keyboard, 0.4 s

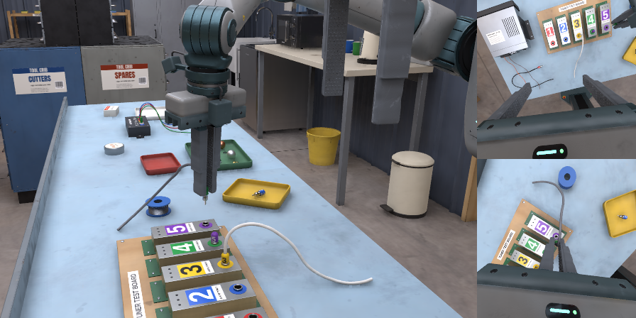R -58 301 727, -5 100 6, 76 0 65, 10. L 128 100 496, 0 100 0, -18 0 98, 128. Camera 417, 0 33 94, 100 0 0

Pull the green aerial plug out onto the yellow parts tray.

R> d30 f4 w55 k3 q9 l6 x10
